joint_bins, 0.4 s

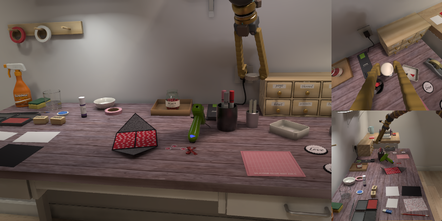R joints 0 43 70 18 40 -35, 1203 70 208, 46 20 -86, 40 -92 0, 52. Camera 347 -629 422, 53 79 -31, 82 -57 -5

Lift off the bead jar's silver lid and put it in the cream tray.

145 141 117 147 134 91 73
